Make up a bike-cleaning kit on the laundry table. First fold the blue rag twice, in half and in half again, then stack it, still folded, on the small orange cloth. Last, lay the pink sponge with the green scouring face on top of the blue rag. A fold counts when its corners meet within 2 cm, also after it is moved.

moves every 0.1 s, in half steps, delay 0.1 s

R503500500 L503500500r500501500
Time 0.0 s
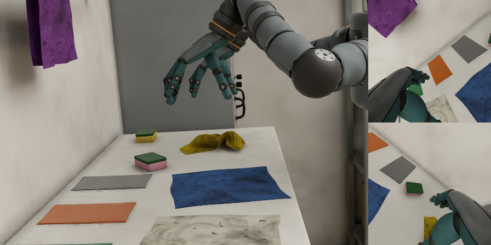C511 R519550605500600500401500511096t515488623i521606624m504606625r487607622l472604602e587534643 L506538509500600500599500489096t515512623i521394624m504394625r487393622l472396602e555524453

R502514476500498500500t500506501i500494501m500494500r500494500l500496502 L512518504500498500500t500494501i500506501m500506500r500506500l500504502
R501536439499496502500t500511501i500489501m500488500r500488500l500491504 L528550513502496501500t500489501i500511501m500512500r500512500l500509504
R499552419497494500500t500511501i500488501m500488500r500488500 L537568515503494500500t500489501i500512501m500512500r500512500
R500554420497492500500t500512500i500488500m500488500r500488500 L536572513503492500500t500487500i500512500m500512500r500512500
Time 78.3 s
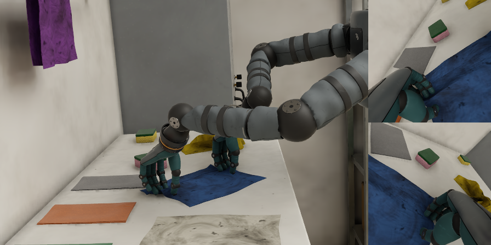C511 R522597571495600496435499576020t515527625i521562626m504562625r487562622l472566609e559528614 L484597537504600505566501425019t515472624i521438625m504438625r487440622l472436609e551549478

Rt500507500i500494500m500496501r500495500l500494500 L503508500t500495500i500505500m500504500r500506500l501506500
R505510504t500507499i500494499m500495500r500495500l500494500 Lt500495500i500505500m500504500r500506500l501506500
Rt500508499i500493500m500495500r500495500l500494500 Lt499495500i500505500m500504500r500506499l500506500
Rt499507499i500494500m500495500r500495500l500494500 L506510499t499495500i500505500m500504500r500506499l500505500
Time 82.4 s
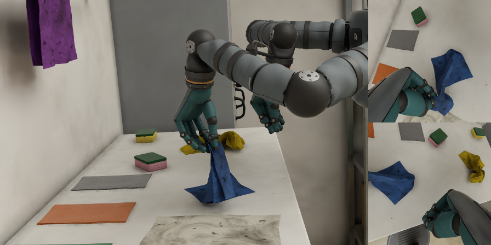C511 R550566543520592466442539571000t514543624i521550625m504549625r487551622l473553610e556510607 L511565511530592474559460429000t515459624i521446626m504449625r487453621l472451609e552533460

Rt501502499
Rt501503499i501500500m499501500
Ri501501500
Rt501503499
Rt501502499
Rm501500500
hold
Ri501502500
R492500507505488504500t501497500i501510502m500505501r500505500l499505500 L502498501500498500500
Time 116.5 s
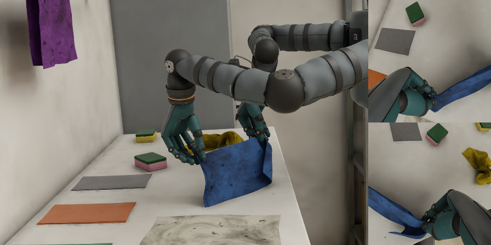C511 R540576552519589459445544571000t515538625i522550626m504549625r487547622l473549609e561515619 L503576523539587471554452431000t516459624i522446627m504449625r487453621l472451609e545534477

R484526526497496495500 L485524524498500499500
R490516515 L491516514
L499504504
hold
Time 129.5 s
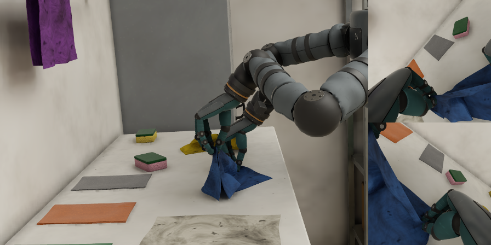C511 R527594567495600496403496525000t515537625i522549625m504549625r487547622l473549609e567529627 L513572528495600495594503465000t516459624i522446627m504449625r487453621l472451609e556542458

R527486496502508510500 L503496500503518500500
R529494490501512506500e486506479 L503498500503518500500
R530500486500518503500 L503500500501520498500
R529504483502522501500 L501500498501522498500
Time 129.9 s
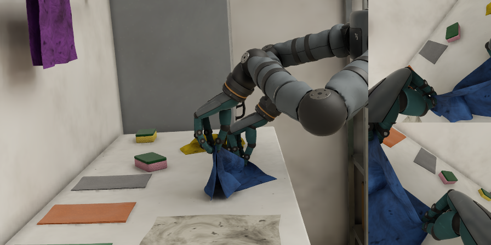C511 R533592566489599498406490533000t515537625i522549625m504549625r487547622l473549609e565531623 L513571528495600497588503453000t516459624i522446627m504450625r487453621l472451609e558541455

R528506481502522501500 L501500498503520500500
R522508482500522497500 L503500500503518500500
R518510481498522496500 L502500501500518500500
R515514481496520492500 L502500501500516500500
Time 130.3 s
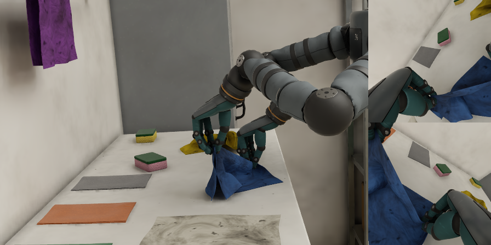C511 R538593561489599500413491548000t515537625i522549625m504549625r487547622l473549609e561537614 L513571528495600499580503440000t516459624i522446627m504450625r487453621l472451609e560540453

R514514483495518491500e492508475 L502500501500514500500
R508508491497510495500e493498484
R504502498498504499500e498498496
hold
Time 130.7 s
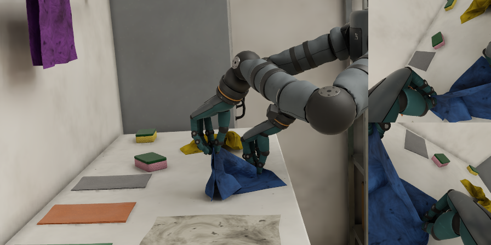C511 R540596558494600498418496558000t515537625i522549625m504549625r487547622l473549609e560538610 L513572528495600499575503434000t516459624i522446627m504450625r487453621l472451609e560540453

hold
hold
R502500501
R500502503
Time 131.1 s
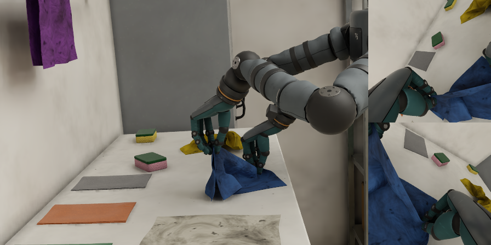C511 R540595558494600498419496558000t515537625i522549625m504549625r487547622l473549609e560538610 L513572528495600499575503434000t516459624i522446627m504450625r487453621l472451609e560540453

hold
hold
hold
R504498501503486505500 L506506492497494500500
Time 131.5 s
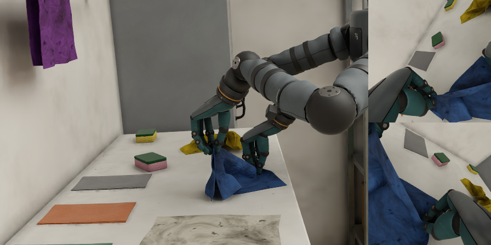C511 R540596559494600498419496558000t515537625i522549625m504549625r487547622l473549609e560538610 L513572528495600499575503434000t516459624i522446627m504450625r487453621l472451609e560540453

R504496501504472511500 L511516483493488499500
R504496501501470511500 L512518482493486499500
R503498503501474508500 L512518482493486499500
R503498503501476508500 L514520483494486501500
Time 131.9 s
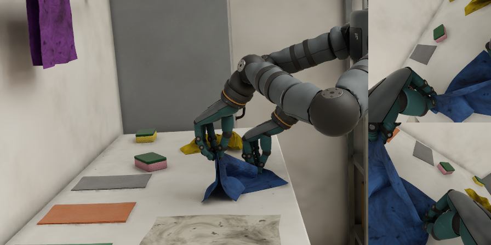C511 R540595558487599498409489540000t515537625i522549625m504549625r487547622l473549609e561536614 L515576524496600494581500442000t516459624i522446627m504450625r487453621l472451609e562541451

R503498503501476508500e503482518 L514520483496488499500
R503498503501478506500 L513520484498488499500
R503500503500482503500 L511520486498488499500e509504492
R503500500499490502500 L508512491e504496495
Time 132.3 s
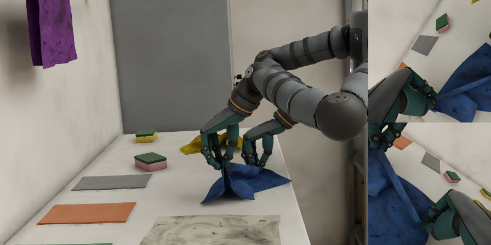C511 R540595559483599496404485524000t515537625i522549625m504549625r487547622l473549609e562532618 L517580520497600492586498450000t516459624i522446627m504449625r487453621l472451609e564542449

hold
hold
hold
hold
R500498503500506500500 L492502507498508499500
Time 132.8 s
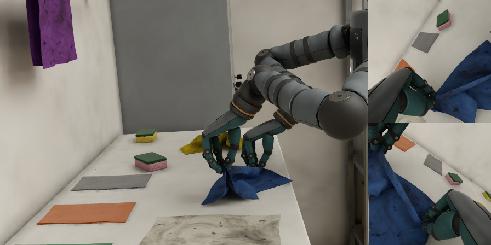C511 R540595559483598495404485523000t515537625i522549625m504549625r487547622l473549609e563532618 L517581520498600492587498450000t516459624i522446627m504449625r487453621l472451609e564542449

R496498505498514499500 L481504513498514499500
R495500506500516497500 L476506514500516497500
R496500505500516497500 L477508512498518496500
R496500505498514499500 L479510514498518496500
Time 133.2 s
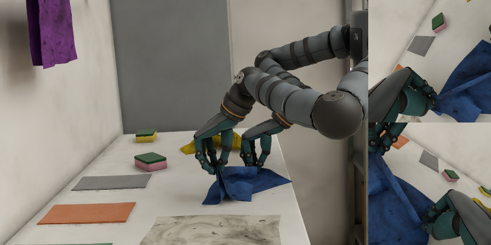C511 R538595560484599497407486534000t515537625i522549625m504549625r487547622l473549609e562534617 L512582522499600491580495440000t516459624i522446627m504450625r487453621l472451609e561542452

R496500505498514499500 L479510514500516497500
R495500506500514497500 L481508513500516497500
R495500506500514497500 L481508513500516497500
R496500505498514499500 L480510515500516497500
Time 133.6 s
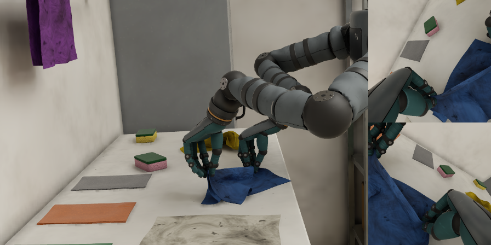C511 R537595561486599497411488544000t515537625i522549625m504549625r487547622l473549609e562535615 L507585525501600490571492430000t516459624i522446627m504450625r487453621l472451609e558542456

R495500503498512499500 L480512515500514497500
R493498505498512499500 L481512513500514497500
R495498506498512499500 L481512513500514497500
R495500506498512499500 L481514513500514497500
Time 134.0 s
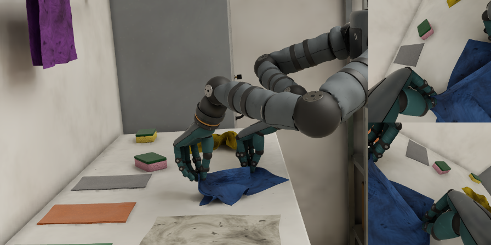C511 R535595561487599498415490552000t515537625i522549625m504549625r487547622l473549609e562536615 L503588528503599490563490423000t516459624i522446627m504450625r487453621l472451609e555543461

R496500505498510499500e497496495 L483512515500514497500
R497500503500506500500 L492506509500508500500
L500502503
hold
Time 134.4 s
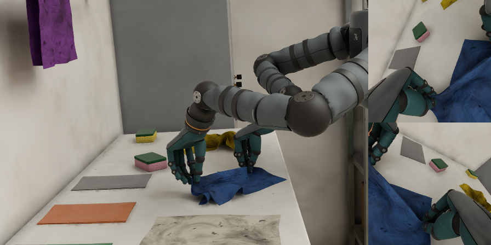C511 R534595562487599498418491557000t515537625i522549625m504549625r487547622l473549609e561536614 L500590530503599489558490419000t516459624i522446627m504450625r487453621l472451609e554543464

R503498500500500500500
hold
hold
R500500503500496500500 L506504492509490502500
R500500503502492501500 L513506484518480507500
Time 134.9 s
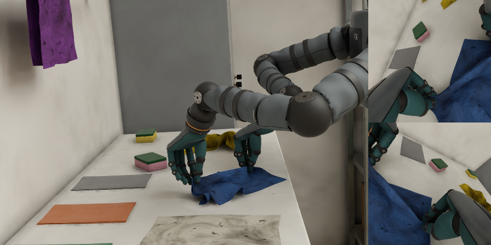C511 R534595562488599498418491556000t515537625i522549625m504549625r487547622l473549609e561535614 L500590530503599490559491420000t516459624i522446627m504450625r487453621l472451609e555544462

R499498502502488501500 L516506480518476507500
R499498502502488501500 L519506480516476505500
R497500503499486502500 L521506481515474504500
R496500505499484502500 L522504482512472504500
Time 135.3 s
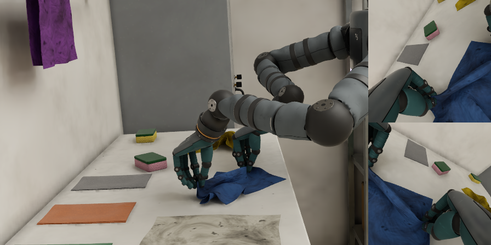C511 R533595562487599498413490549000t515537625i522549625m504549625r487547622l473549609e562534617 L503592526499600504573504431000t516459624i522446627m504450625r487453621l472451609e563547453

R496500505499482502500 L525504482509470505500
R495498506497480500500 L528502481507470503500
R495498506497478500500 L531502484506470499500
R495500503499478502500 L531504487504472498500
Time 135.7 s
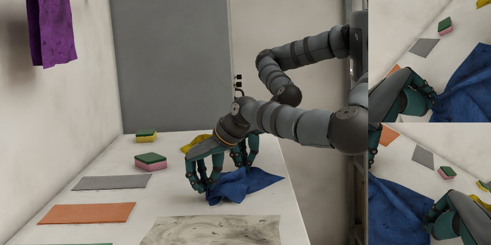C511 R532595563487599494407490536000t515537625i522549625m504549625r487547622l473549609e565531622 L509592522494599510586510450000t516459624i522446627m504449625r487453621l472451609e570549448

R495500503500478500500 L533504488503472500500
R493498505498478499500e512480523 L534502486503472500500
R495498503498478499500e511476522 L537502489501474498500
R496500505500478497500 L535502492500476500500
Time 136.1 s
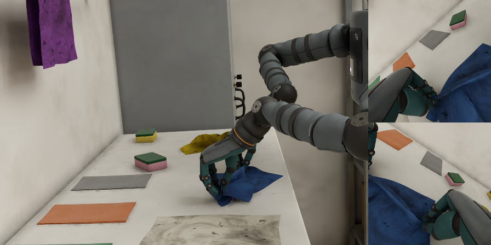C511 R530595564489599492402491520000t515537625i522549625m504549625r487547622l473549609e567528627 L515593519492599511595511470000t516459624i522446627m504449625r487453621l472451609e575552446

R497500503 L521500496500486500500
R502500501500496500500 L508500499
hold
R502500501
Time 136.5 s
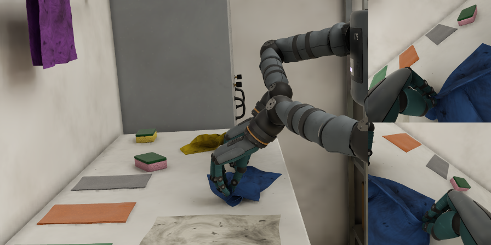C511 R529595564490599491401492512000t515537625i522549625m504549625r487547622l473549609e568526629 L519593518492599511597511478000t516459624i522446627m504449625r487453621l472451609e576553446

Rt502520492i498488495m500495497
R502504501502500494500t504533484i497482491m500492495
R500508500504498488500t506544474i496475486m501488493
R498508499506498489500
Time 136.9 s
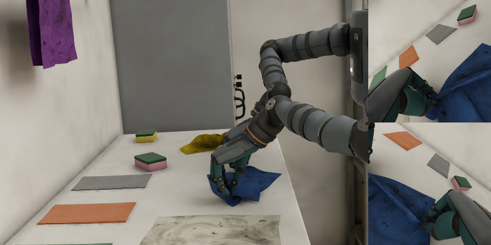C511 R529596564495600492401496511000t514538625i522549625m503549625r487547622l473549609e568526628 L519593518492599511597510478000t516459624i522446627m504449625r487453621l472451609e576553446

R501508498505498491500
Rt505533483i498482491m502494496r500502500l499503501
Rt503513495i499499499m501503499r500508500l499506501
Rt501498500i500508500m501509501r501507499l500510501
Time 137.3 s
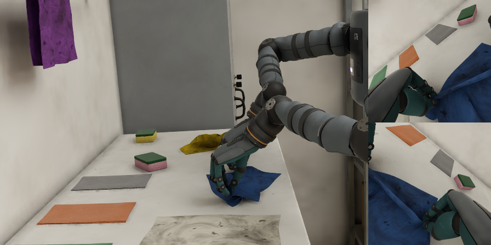C511 R529596564499600494400500510000t514539624i521551626m504550625r487550622l472552609e567525627 L519593518492599511597511478000t516459624i522446627m504449625r487453621l472451609e576553446

R503504503t501495501i500511501m500509501r500508500l500509500
Ri500507499m501507501r500506500
Ri500506499
Rt500499500
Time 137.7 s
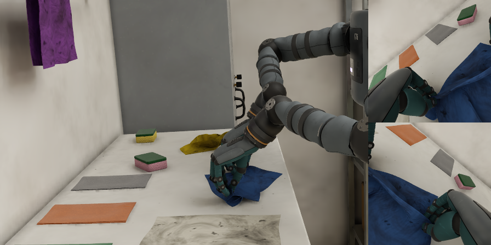C511 R529597564499600494400500510009t515535625i521559625m504558625r487558621l472560609e567525627 L519593518492599511597510478000t516459624i522446627m504449625r487453621l472451609e576553446

Rt500498499m500504500r500503500l500503500
Rt500497500i500501501m500506501r500503500l500503500
Rt500496500i500501501m499506501r500503500l500504500
Rt500495500i500503501m499508501r500504500l500504500
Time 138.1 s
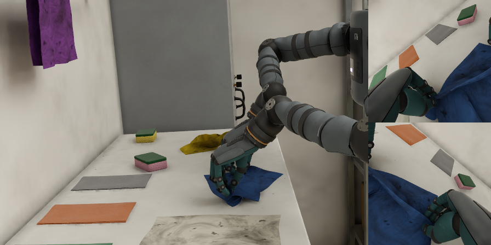C511 R529597564499600494400500510014t515533625i521562625m504562625r487561621l472563609e567525627 L519593518492599511597510478000t516459624i522446627m504449625r487453621l472451609e576553446

hold
Ri500503500m500506500
Rt500498500i500503500m500505500r500503500l500503500
Rt500497500i500505500m500505500r500503500l500504500
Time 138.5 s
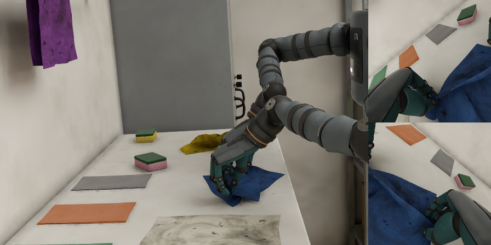C511 R529597564499600494400500510022t515529624i521565625m504568625r487565621l472567609e567525627 L519593518492599511597510478000t516459624i522446627m504449625r487453621l472451609e576553446

Ri500505500r500503500
hold
Rt500496500i500505499m500504500r500504500l501503500
Ri500505500
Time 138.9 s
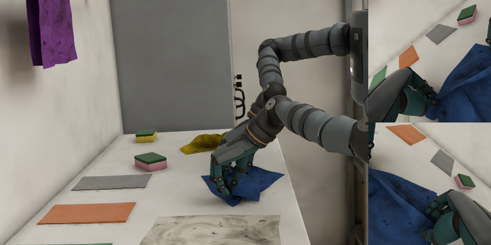C511 R529597564499600494400500510029t515526624i521570625m504572625r487568622l472570609e567525627 L519593518492599511597510478000t516459624i522446627m504449625r487453621l472451609e576553446

Rt500496500i500505500m501504501r500504500l500504500
Rt500496500m501504501r500504500l500504500
Rt501495500i500503500m500505501r500504500l500505500
Rt501494500i500503500m500506500r500505500l500505500
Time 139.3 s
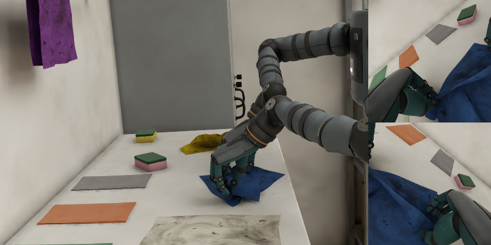C511 R529597564499600494400499510039t515521624i521575625m504576625r487574622l473575610e567525627 L519593518492599511597510478000t516459624i522446627m504449625r487453621l472451609e576553446

Rm500506500
Ri500501500
Rt500497500i500502500m500505500r500503500l500503500
Rt500497500i500502500r500503500l500503500
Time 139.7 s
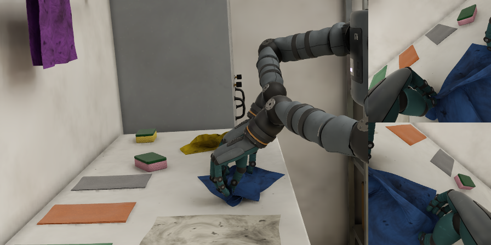C511 R529597564499600494400499510047t515517624i521577625m504581625r487577622l472579610e567525627 L519593518492599511597510478000t516459624i522446627m504449625r487453621l472451609e576553446

Rt500496500i500504500m500504500r500503500l500504500
R503496500m499503501r500502500
R502492501m499501501
R502480504m500499501
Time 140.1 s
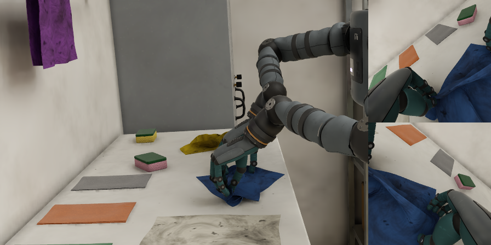C511 R529596564499600494400500510054t515513624i521581625m504585626r487580622l472583610e567525627 L519593518492599511597510478000t516459624i522446627m504449625r487453621l472451609e576553446

R502470507t500501500i500499500m500498500r500499500l500499500
R505462509500500497500t500503500m500499499r500496500l500496500
R505458509499500494500t500511499i500495500m500498499
R507466508t500501500i500498500m500496500r500499500l500499500
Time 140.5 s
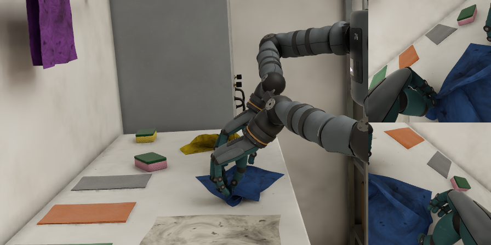C511 R530588566501600494400502510049t515516624i521579625m504582625r487578622l472580610e569520630 L519593518492599511597510478000t516459624i522446627m504449625r487453621l472451609e576553446

R506478505500500497500t500509499i500494500m500496500
R503490503500500497500t500495500i500501500
hold
Rt500494501
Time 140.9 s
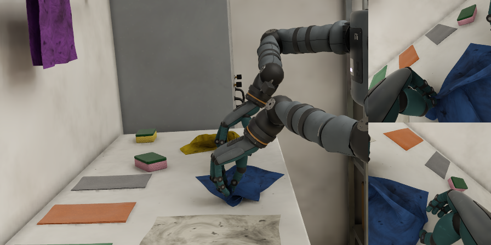C511 R530586566503600494401504510045t515518624i521577625m504579625r487578622l472580610e569518630 L519593518492599511597510478000t516459624i522446627m504449625r487453621l472451609e576553446

hold
R500500500500496500500
R488500498500476500500e505490509
R477500497500454503500e514486514
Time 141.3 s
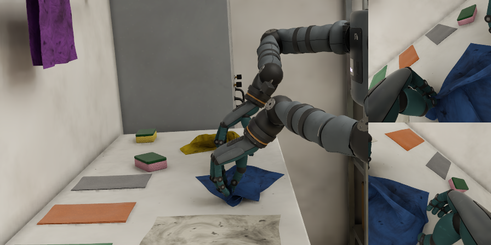C511 R529586566504600494400504502049t515515625i521578625m504579625r487578622l472580610e570518631 L519593518492599511597510478000t516459624i522446627m504449625r487453621l472451609e576552446

R474498494499444504500e514484514 Le494496501
R476500491500442503500
R476500488500442503500
R477500487499444502500
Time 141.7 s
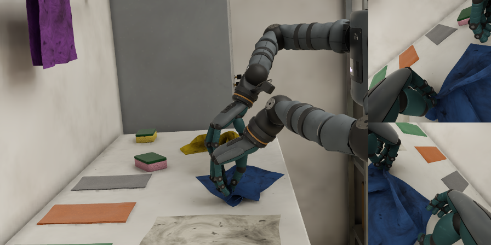C511 R523586564504600496409502459049t515515625i521578625m504579625r487578622l472580610e572514633 L519593518492599511597511478000t516459624i522446627m504449625r487453621l472451609e576552446

R480500486499446502500
R481500485497448503500
R481502485499450504500
R484504485500452503500e484530485
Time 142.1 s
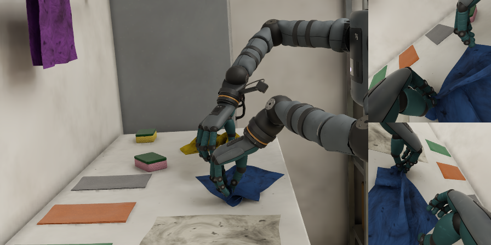C511 R518586561504600497431500427049t515515625i521578625m504579625r487578622l472580610e569511629 L519593518492599511597510478000t516459624i522446627m504449625r487453621l472451609e576552446

R487510481500450503500
R488516477499444502500
R486520473499442502500
R487524471500440503500
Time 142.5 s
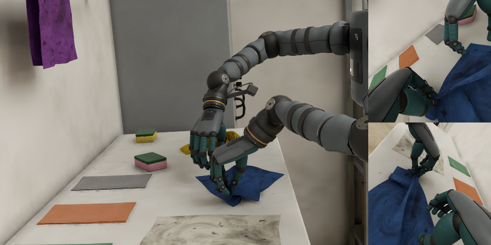C511 R514589557504600498461500408049t515515625i521578625m504579625r487578622l472580610e566520626 L519593518492599511597510478000t516459624i522446627m504449625r487453621l472451609e576552446

R490526474500450503500
R496526486499474502500
R501524498
R503518503
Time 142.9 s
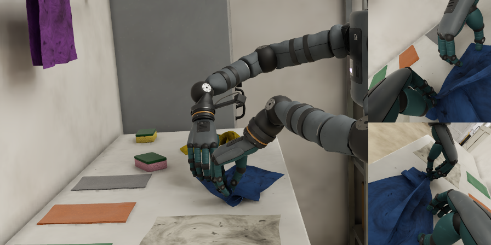C511 R512595552504600499488499401049t515515625i521578625m504579625r487578622l472580610e561530616 L519593518492599511597510478000t516459624i522446627m504449625r487453621l472451609e576552445

R501512506502502501500
R495504509502510501500
R490500512500518500500
R489500517499520502500
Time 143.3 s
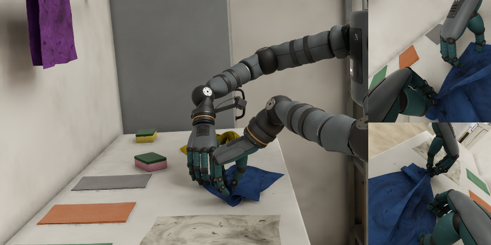C511 R511597554504600499481499402048t515515625i521578625m504578625r487578622l472580610e561531617 L519593518492599511597510478000t516459624i522446627m504449625r487453621l472451609e576552445

R489500517499518502500e502492507
R491500518500518500500
R491500518500520500500
R492500516502520501500
